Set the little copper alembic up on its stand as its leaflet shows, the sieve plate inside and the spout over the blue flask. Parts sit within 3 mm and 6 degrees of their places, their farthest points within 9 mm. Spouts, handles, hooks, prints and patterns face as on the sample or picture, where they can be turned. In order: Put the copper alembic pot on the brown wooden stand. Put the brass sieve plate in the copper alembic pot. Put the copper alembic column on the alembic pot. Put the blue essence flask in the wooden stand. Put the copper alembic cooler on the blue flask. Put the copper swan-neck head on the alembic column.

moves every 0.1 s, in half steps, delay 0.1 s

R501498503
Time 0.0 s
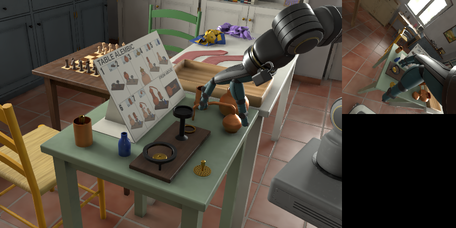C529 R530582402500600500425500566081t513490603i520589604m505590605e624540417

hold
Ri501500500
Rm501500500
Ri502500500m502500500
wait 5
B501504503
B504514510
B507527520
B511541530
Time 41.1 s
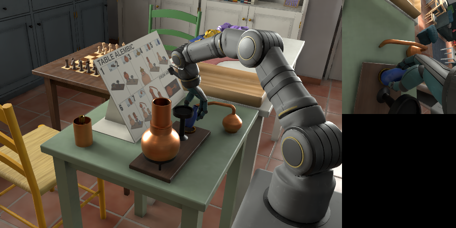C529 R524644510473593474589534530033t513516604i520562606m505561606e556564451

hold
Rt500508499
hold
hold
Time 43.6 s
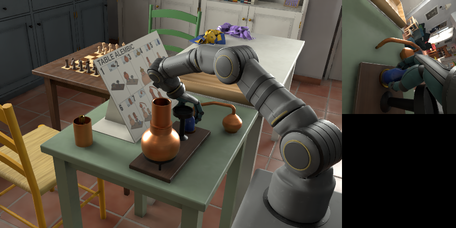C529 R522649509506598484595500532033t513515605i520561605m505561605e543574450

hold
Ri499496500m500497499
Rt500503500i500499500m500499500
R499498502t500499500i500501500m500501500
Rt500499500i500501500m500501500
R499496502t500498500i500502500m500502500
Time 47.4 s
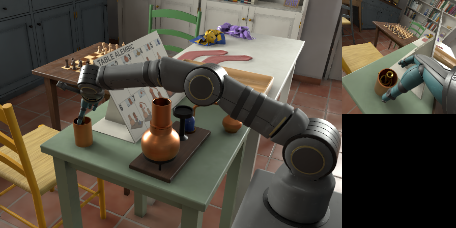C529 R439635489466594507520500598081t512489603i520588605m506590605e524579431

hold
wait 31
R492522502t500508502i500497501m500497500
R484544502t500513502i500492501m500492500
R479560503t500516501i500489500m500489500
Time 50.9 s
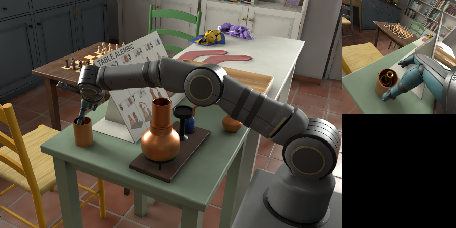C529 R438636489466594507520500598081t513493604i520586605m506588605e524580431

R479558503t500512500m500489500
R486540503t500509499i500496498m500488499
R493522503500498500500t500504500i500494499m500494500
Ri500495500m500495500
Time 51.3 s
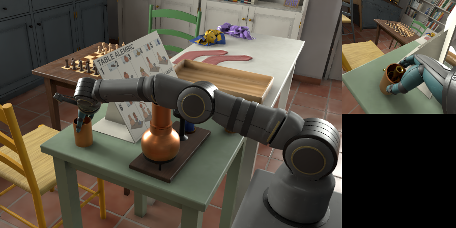C529 R435644490466594507520500598055t513507604i520575605m505574605e520591430

Ri500499500m500499500
Rt501517498i499495500m500494499
R500496500t502532494i499488500m500487498
R500476500t503540488i498481498m499482496
R500452500500502500500t502535491i499483499m499483497
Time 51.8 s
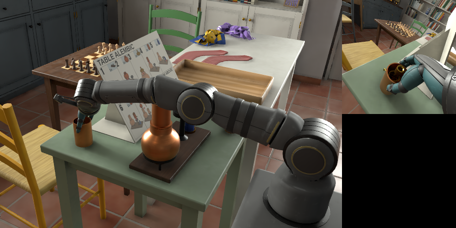C529 R435645490466594507519500598051t513509604i520573605m505573605e520592430

R505420496500504500500t502531493m500483497
R510398492500510500500t501525495i499486499m500486498
R523378486500518500500t501520497i499490500m500490499
R536368481500526500500t501515498i499493500m500492499
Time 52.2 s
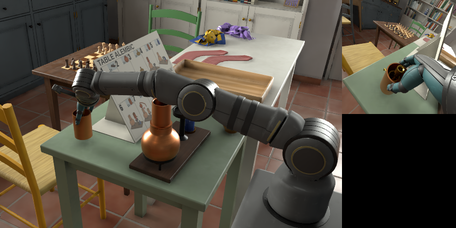C529 R435635489467594507521500598051t513510605i520573606m505573605e521588430

R553366477500532500500t501511499i499495500m500494499
R569370473498536499500t500508499i500496500m501495499e532408487
R584380473498540499500t500511499i500495500m500494499e545400489
R600390474499542497500t501517498i499492500m500491499e554400487
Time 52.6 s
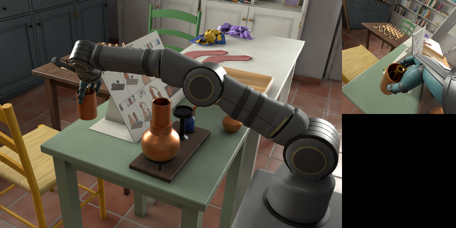C529 R442615486468594512536500593052t513509605i520573606m505573605e524576427

R613404475499544497500t502525495i499488499m500487498
R624418477499546497500t502526495i499487499
R633434481498548499500t502525495i499488499
R640450485498552499500t502523496i499489499m500488498
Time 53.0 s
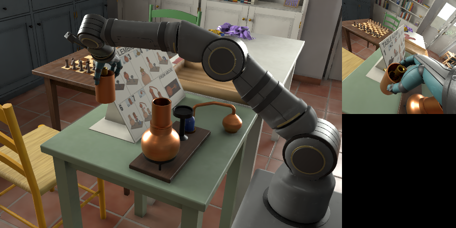C529 R459599482472594519557500582051t512509604i520573605m505573605e533560425

R646466491498552499500t502521497i499490500m500489499
R648480495499552497500t501518498i499491500m500491499
R649496505499552497500t501516498i499493500m500492499
R647512511499552497500t501514499
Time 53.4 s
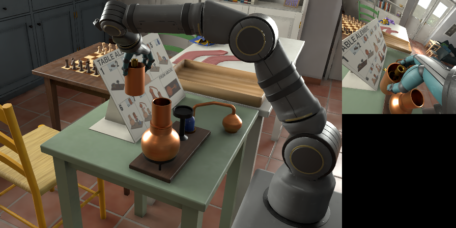C529 R481592481478594525577501564051t513509605i520573606m505573605e545548421

R641532524498552499500
R632550535498548499500t501518498i499492500m500491499
R612570551498544499500t502522496i499490499m500489498
R589584565498538499500t502526495i499487499m500487498
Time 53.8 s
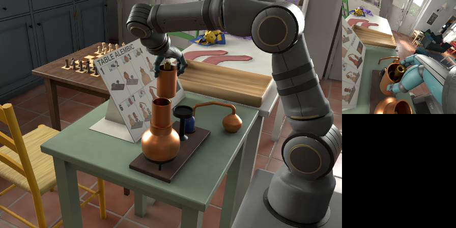C529 R504596484486594530591500540052t512509605i520573606m505573605e554542418

R555584566498530499500
R529572559498522499500t502524496i499488500
R512546541498514499500t502522496i499489499m500488498
Rt501520497i499490500m500489499
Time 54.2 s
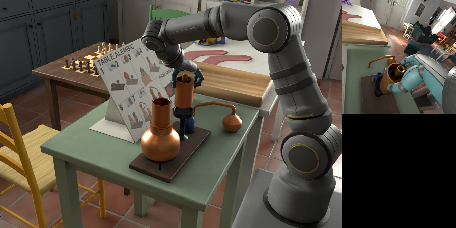C529 R515609494493595531597500523051t513509605i520573605m505573605e553545424

Rt501519497i499491499m500490498
Rt501518498i499492500m500491499
Rt501517498
hold
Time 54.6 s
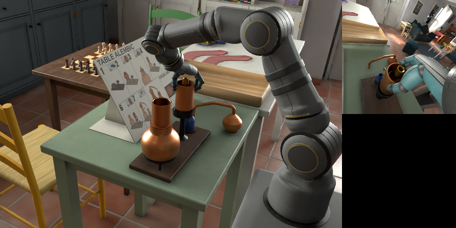C529 R516612497494595531598500520051t513509605i520573605m505573605e551547426

R497502501
R497508501503500499500t502519497
R496516502t502520497i499491500m500490499
R499526502i499490500e498506511
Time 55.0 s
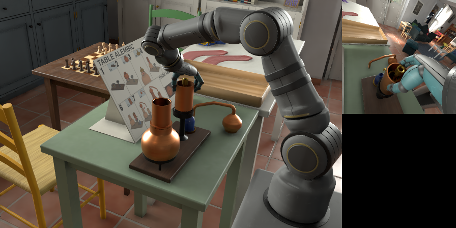C529 R515613497494595531598500520051t513509605i520573605m505573605e551547426

R500526500t501521496m500489498
R500520500i499489499
Rt501522496m500488498
Rt501521496m500489498
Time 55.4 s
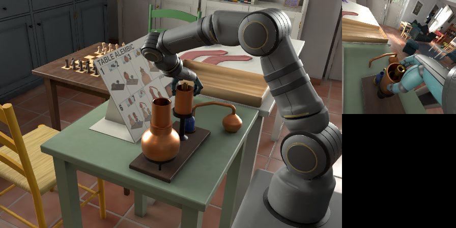C529 R515616497494595532598500520051t513509604i520573605m505573605e550548427

Rt501520497i499491499m500490498
Rt501518498i499492500m500491499
Rt501513499i499494500m500494499
Rt500504500i500498500m500498500
R500498500t500499500i500501500m500501500
Rt500499500m500501500
R500496500t500499500i500502500m500502500
R501490498t500498500i500502500m500502500
R502480494t500493500i500505500m500505500
R503460488t500488500i500510500m500510500
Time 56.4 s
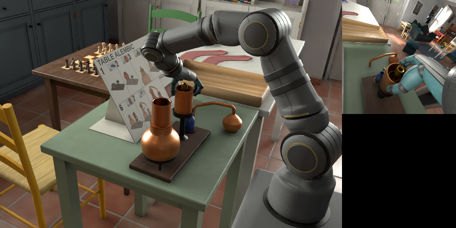C529 R515616497494595532598500520057t513506605i521575605m505576605e550548427

R506440483500498500500t500485499i500512499m500513500
R523426498500488500500t500489498
R542424520500476500500
R571432548500458500500
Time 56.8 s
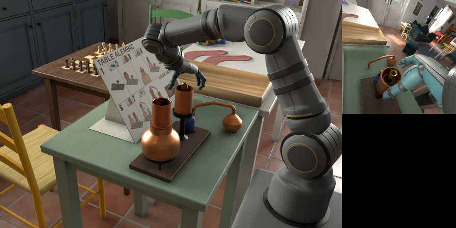C529 R516608495493594532598500521081t513492604i521588605m506588605e553545424

R595442566502444501500t500499500
R614454578502432501500
R624468580502424501500
R626484581502420501500
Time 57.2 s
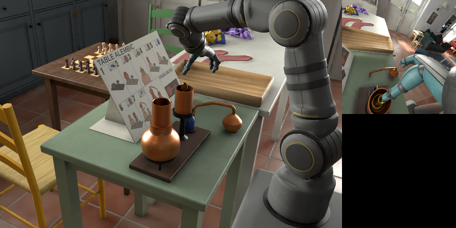C529 R529598503484594529589500546081t513489603i521589604m506590605e565539418

R622498576503418502500
R613512568503422502500
R603522562503428502500
R594536553503432502500
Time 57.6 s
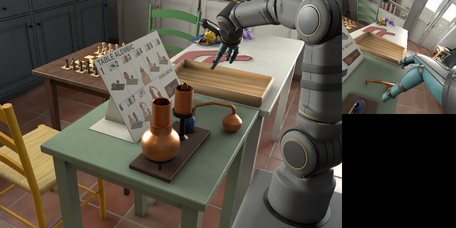C529 R547597515472594519560502580081t513489603i521589604m506590605e574536412

R585550545503434502500
R579564539504436500500e529514559
R570588528503432502500
R559612516503428502500
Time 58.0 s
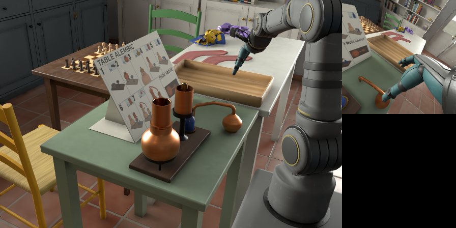C529 R561605522466594508528502596081t513490603i521589604m506590605e577537418

R539628502504426505500
R522636488504428505500
R507622481504440505500
R498604477502454504500
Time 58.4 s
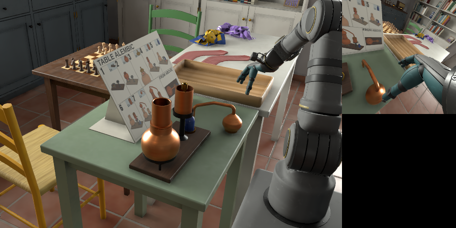C529 R569624523463593495489501599081t513490603i521589604m506590605e586543432

R495568482502472501500
R495538490
hold
R498504499500498500500
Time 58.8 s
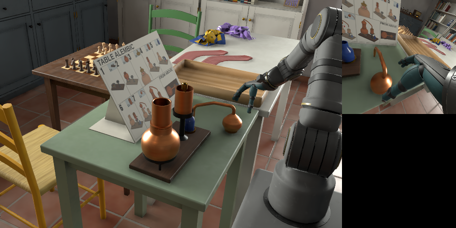C529 R569637520464592488469500595081t513490603i521589604m505590605e592548439

hold
hold
R489518498
R480538494
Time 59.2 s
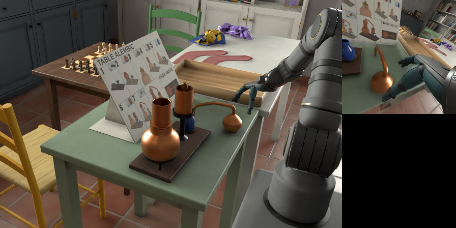C529 R569638520464592488468500595081t513490603i521589604m505590605e593549439

R470562491
R466574490
R470572491
R475560491
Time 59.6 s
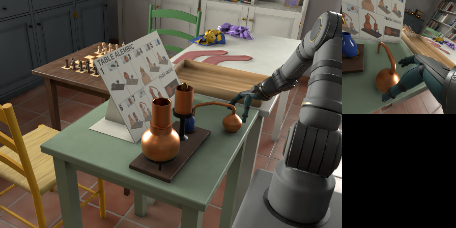C529 R565647519464592488468500595081t513490603i521589604m505590605e594551442

R484538495
hold
R496506500
hold
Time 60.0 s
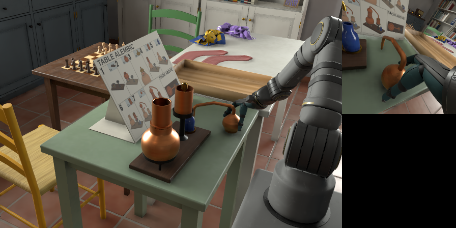C529 R562653518464592488468500595081t513490603i521589604m505590605e596555445

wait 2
R500500500501498498500t500505501i499491501m500494500
R501500503t500511501i499486501m500489500
Rt500511501i500491501m500488500
R499500502t500505500i500495500m500494500
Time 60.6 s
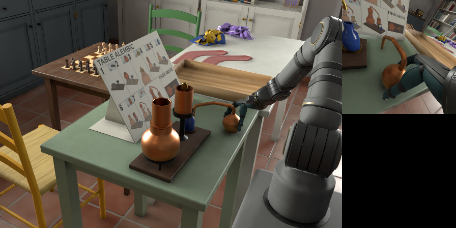C529 R562653518464593488468500595075t513495604i520580605m505584605e596555445

Rt500499500i500502500m500495500
R498496499500502500500t500509501i500496500
R497478501500504500500t501526499i499488500m500490499
R494452501500508500500t502541494i499480499m500483497
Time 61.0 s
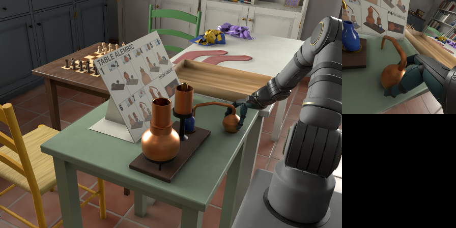C529 R562653518464593488468500595066t513499605i520577605m505578605e596555445

R487414501500518500500t503543493i498479499m500480497
R478384500499528502500t503540493i498478499m500479497
R467366496499540502500t503537494i498480499m500481497
R456362491499546502500t503536494i498481499m500482497
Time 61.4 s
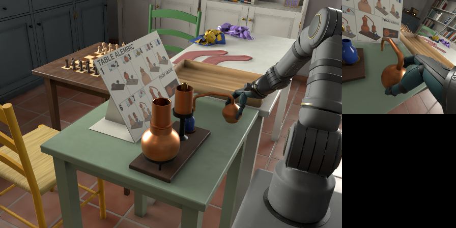C529 R560640518463593492478500598062t512502605i521576605m505577605e591549439

R446370484499550502500t503536495
R438378479499550502500t503534495i498482499m500483498
R434392474499550502500m500484498
R432404473501548503500t503533496i498483499
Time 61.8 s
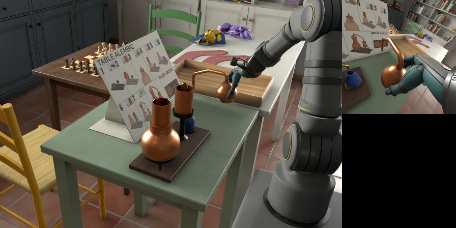C529 R552620516462593501504501600063t512501605i521576605m505577605e580539424

R431416470501546503500
R426422467501546503500t503532496m500485498
R421426461501550503500
R412426453501556503500
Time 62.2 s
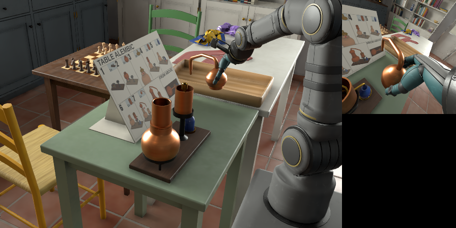C529 R541607511462592509528502596063t513501605i521576605m505577605e576536412

R401428446502560501500
R394432436503564502500t503531496i498484499
R386438429503564502500
R384450421503564502500t502530497i498484500m501486498
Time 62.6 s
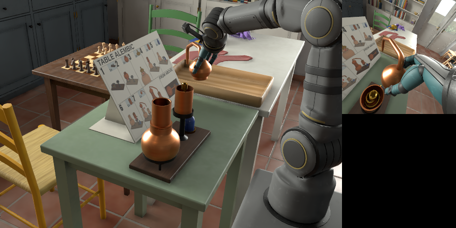C529 R526596502467592521557502582063t513501605i520576605m505577605e574536408

R384460414501562503500
R388472404501560503500t501527498i498486500m501487499
R392484397501556503500t501526498m501488499
R406500387501552503500t501529497i498485499m501487498
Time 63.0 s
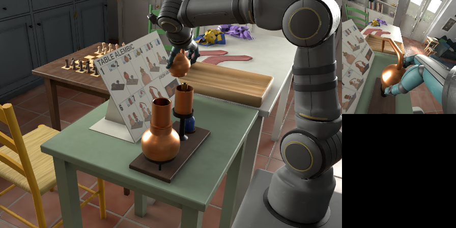C529 R508589488475591532581502558063t513501605i520577605m505577605e567537413

R424516378501548503500t502530497i499484499m500486498
R454526383499542502500
R486532400500532500500t502528498i499485500m500487499
R507528431500522500500t501526498i498486500m501488499
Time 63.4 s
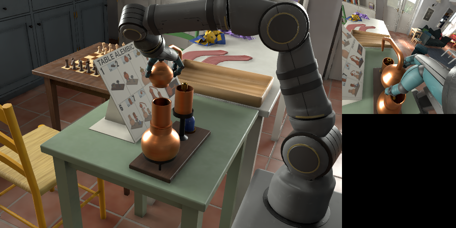C529 R497591470483591539593502536063t513501605i520576605m505577605e556541416

R512518460t501525498i498487500
hold
hold
hold
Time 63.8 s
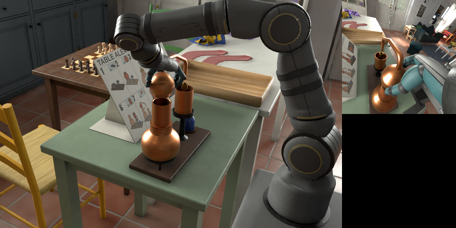C529 R498594463486590540596502529063t513501605i520577605m505577605e555541415

Rt501524499m500489499
R501500503i499487500
Rt501523499i499488500
R501504503503502499500
R502512501509500501500t502526498i498486500m501488499
R502518501512500503500
R502524501511500502500i499487500
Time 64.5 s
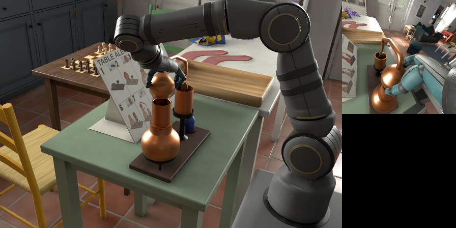C529 R498595463486590541596502528063t513501604i520577605m505577605e555541415

R502524501t502525499
R502526501
R502526501
R502526501
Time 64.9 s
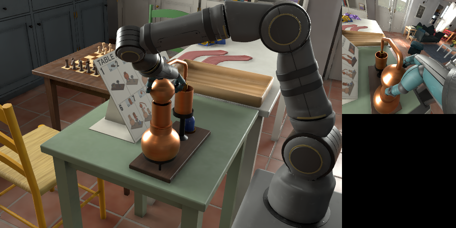C529 R499599463485588545596502529063t513501605i520576605m506577605e555541414

R502522501t502527498i498486500
hold
R499508502t501528498m500487499
hold
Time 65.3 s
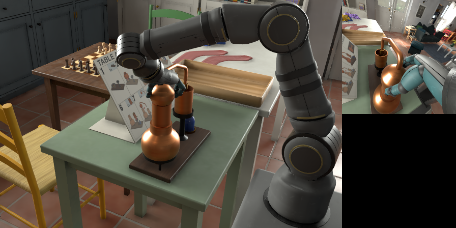C529 R499602463485588545596501529063t513501605i520576605m506577605e554541415

hold
Rm500488499
R499502502t501521499i499489500m500491499
Rt500507500i500496500m500497500
R500500500t500499500i500501500m500501500
Rt500499500i500501500m500501500
R500496500t500498500i499502500m500502500
R502490497t500498500i499502500m500502500
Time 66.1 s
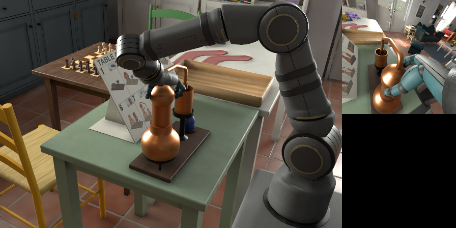C529 R499603463485588545596501529067t513498604i521578605m505578605e554541415

R503480492t500495500i500506500m500506500
R506458480t500492499i500510499m500510500
R511436469
R514408459
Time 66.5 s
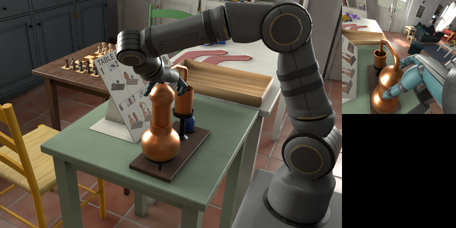C529 R499599461485588545596501529081t513492604i520587605m505586605e555541414

R515394455
R512398463
R508414477
R505444489
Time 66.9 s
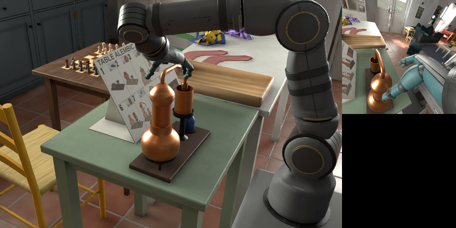C529 R501583455485588545596502529081t513490603i520589604m505589605e560538409

hold
hold
hold
hold
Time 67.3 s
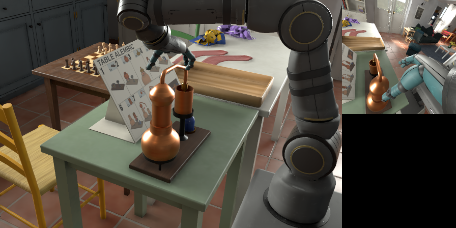C529 R502578454485588545596501529081t513490603i520589604m505589605e561538409

hold
hold
R500500504
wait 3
R501500503
hold
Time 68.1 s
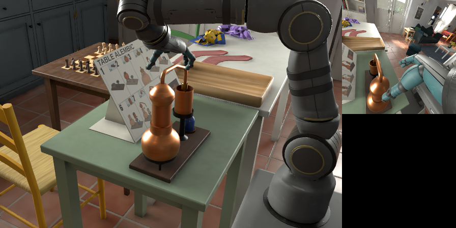C529 R502578454485588545596501529081t513490603i520589604m505589605e561538409

hold
hold
hold
hold
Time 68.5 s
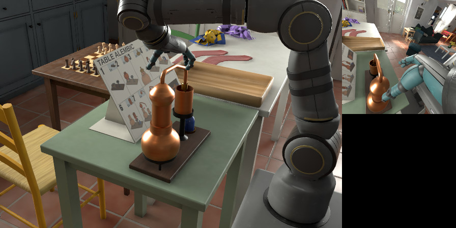C529 R502578454485588545596501529081t513490603i520589604m505589605e561538409

done
